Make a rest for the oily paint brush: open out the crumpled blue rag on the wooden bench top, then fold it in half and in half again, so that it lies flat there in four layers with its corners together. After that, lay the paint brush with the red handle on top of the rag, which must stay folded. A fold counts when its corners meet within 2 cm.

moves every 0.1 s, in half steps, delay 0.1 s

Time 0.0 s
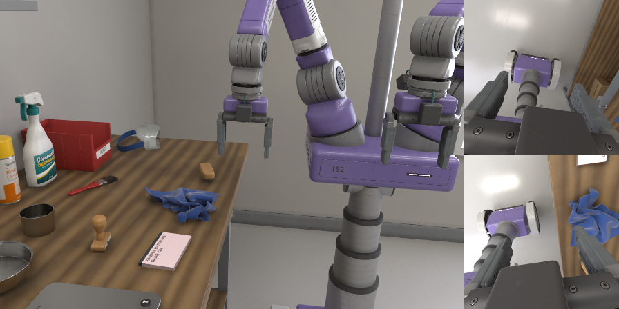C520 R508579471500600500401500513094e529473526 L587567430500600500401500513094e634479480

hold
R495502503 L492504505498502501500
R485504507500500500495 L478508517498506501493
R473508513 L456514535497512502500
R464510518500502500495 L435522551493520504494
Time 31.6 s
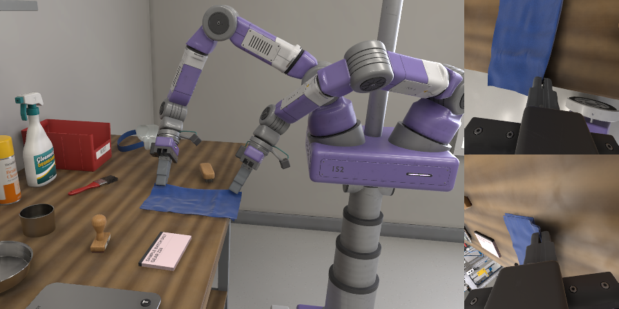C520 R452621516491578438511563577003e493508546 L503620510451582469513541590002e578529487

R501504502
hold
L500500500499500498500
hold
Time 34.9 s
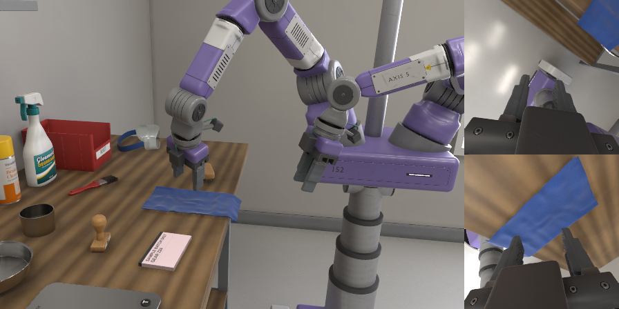C520 R477604485493589544416471546059e519495488 L547593464474596503469488594036e634511451

R561526477524510537500 L584456427503468482500e556468509
R560528490521534555505 L583456430503468482504e552470511
R562532496519544564500 L583458433503468482500e546474513
R563536498517546567505 L578460433503468482503e537476514
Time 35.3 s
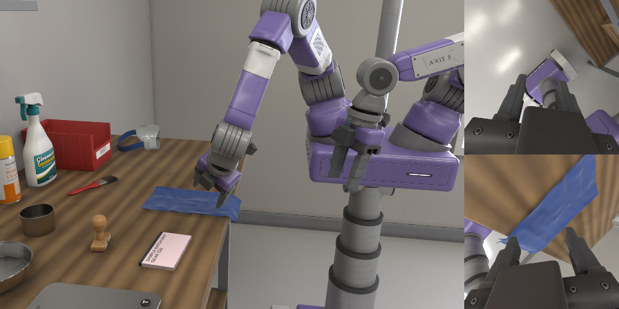C520 R491610480475574563436439546069e536505469 L565584448486599500446492584045e647504453

R563538502517546567500 L571466440501472483500e529482512
R562538503518544565500 L560468449500476486500
R550532504516538554500 L546476461501482490500
R537524502511528540500 L532484472502488492500
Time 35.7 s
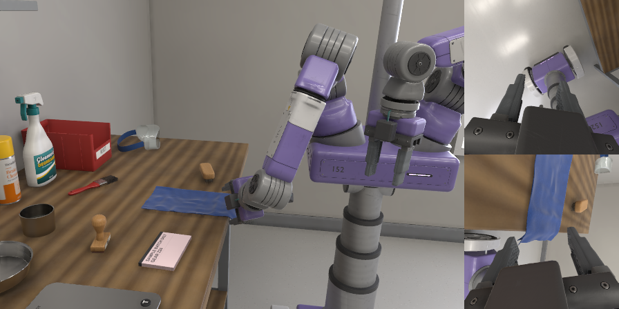C520 R504618480468549581489413548074e552526456 L580576436497600499430499571048e652501455

R522514500505516523500 L515492486501494494500
R508506502501506509503 L502496496499498498503
R500500500500500500500 L500500500
hold
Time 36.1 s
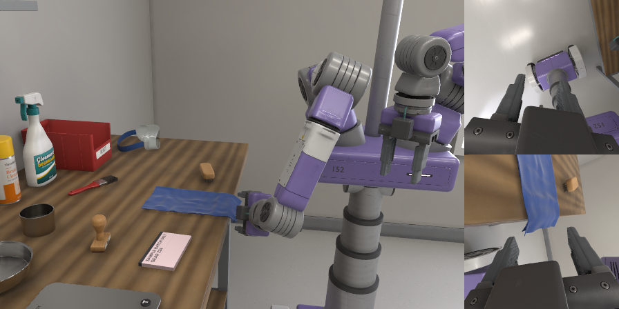C520 R508620480470540586507411544074e554532454 L583575433500600500427500568050e652500455

R500500500
hold
hold
hold
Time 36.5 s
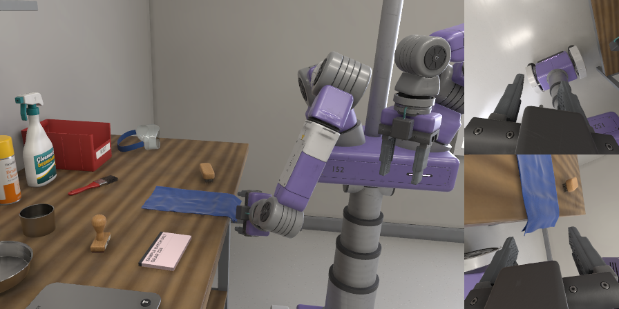C520 R508620480470541586506410544077e554532454 L583575433500600500427500568051e652500455

R495516508
R493532514
R490536521
R488528526
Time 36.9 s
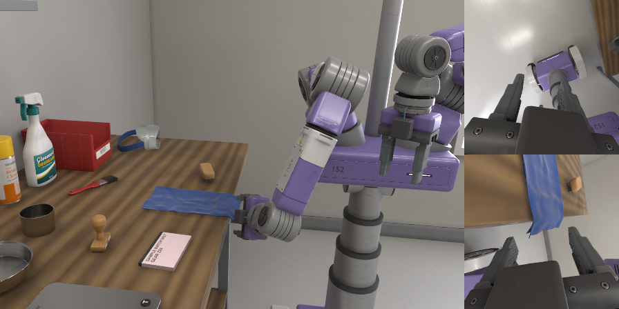C520 R507625483470541586506410544077e553536454 L583575433500600500427500568051e652500455

R490518533
R491508534
R490500533
R492500529
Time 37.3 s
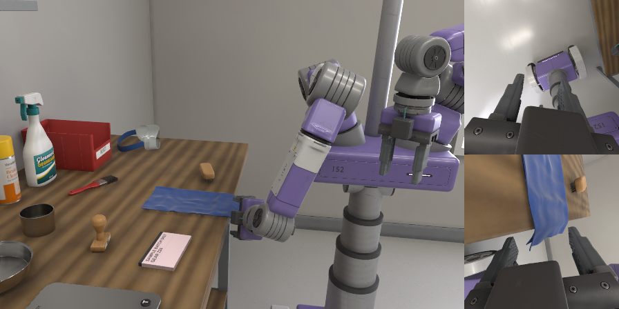C520 R505628490470541586506410544077e552537454 L583575433500600500427500568051e652500455

R496500517
R499500506
hold
R500500500500500500460
R500500500500500500460
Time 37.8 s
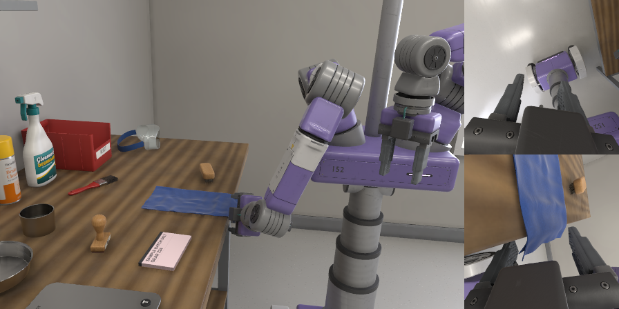C520 R504628492470541586506410544077e551536454 L583575433500600500427500568051e652500455

R500500500500500500460
R500500500500500500460
R499494503501502502460
R499494503501500502460
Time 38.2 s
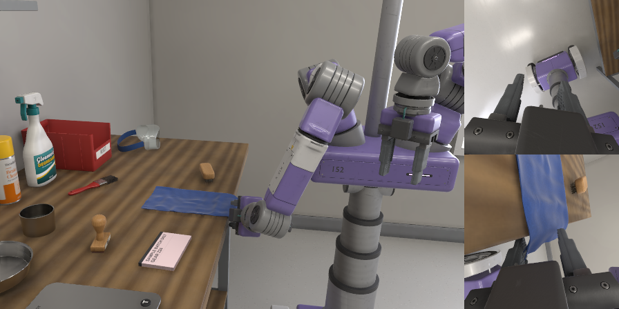C520 R504628492470541586506411545037e551536454 L583575433500600500427500568051e652500455

R498498501501500502463
hold
hold
hold
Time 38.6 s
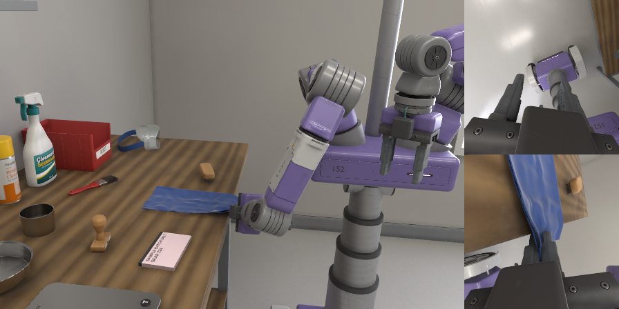C520 R505627493470540587507410544007e552536454 L583575433500600500427500568051e652500455

hold
hold
hold
R496500500500498496500
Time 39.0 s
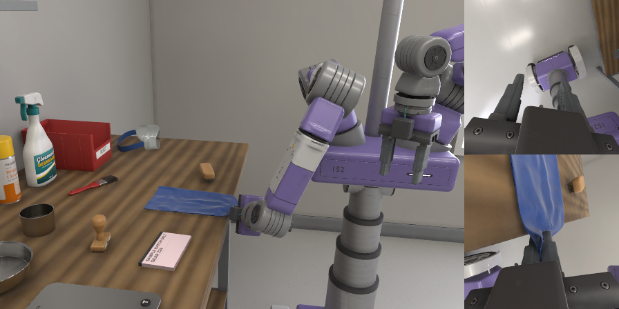C520 R505627492470540587507410544007e552536454 L583575433500600500427500568051e652500455

R496484500503494482500
R493466500508488464500
R489444502514480448500
R491434504517476434500
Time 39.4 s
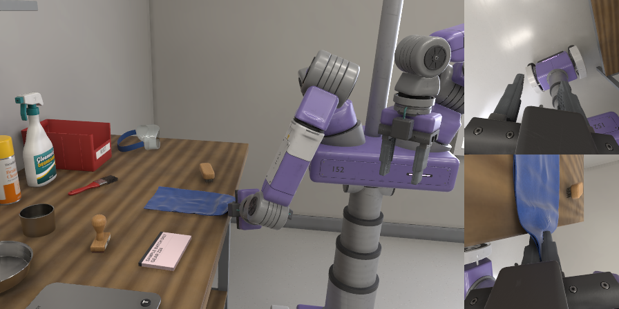C520 R503620493473542586481410538007e547527456 L583575433500600500427500568051e652500455

R492438505515476426500
R488444508514474425500
R485448507512472423500
R484450508511472421500
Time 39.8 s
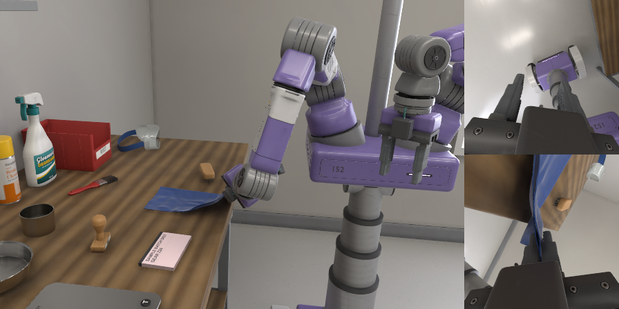C520 R501608494481548586429433522007e535512466 L583575433500600500427500568051e652500455

R484452508511472421500
R484452508512472423500
R485456507511474431500
R488464508508478442500
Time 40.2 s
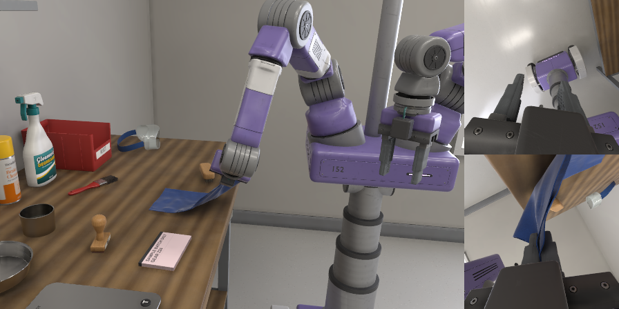C520 R498598496492550586402481501007e525504476 L583575433500600500427500568051e652500455

R493478504506486465500
hold
R500500500501500497500
hold
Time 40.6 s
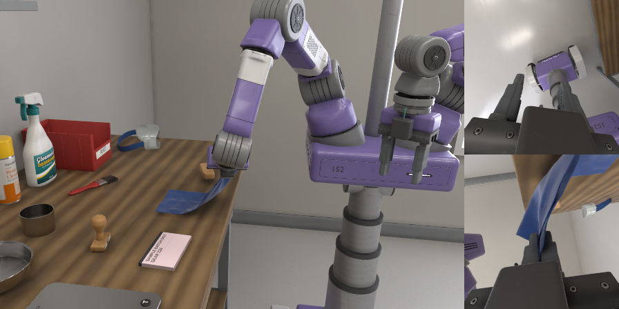C520 R497595496494549587400497495007e523503478 L583575433500600500427500568051e652500455

hold
hold
hold
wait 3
R486502500500498496500
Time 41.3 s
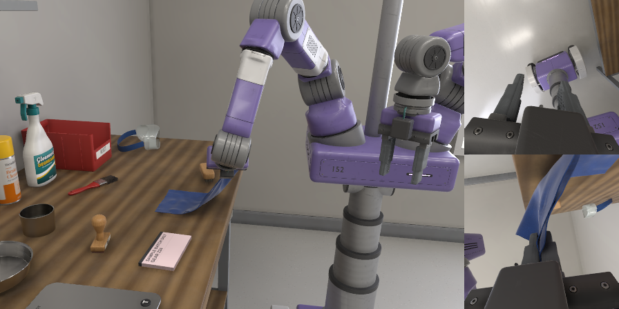C520 R497595496494549587400497495007e523503478 L583575433500600500427500568051e652500455

R467506500498496489500
R445510500498496482500
R432512501498494475500
R425514501497492473500
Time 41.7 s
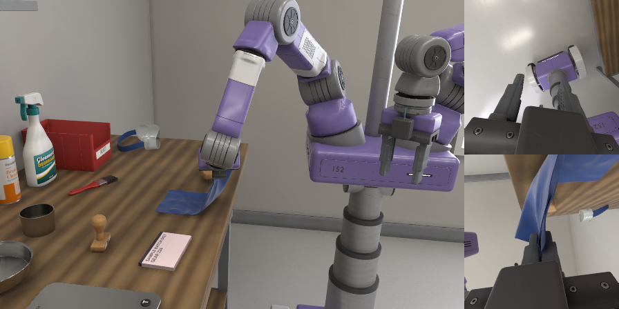C520 R488596496497550586401507493007e517507479 L583575433500600500427500568051e652500455

R425518501497490473500
R430524502498490475500
R437530505498492475500
R441536507497492476500
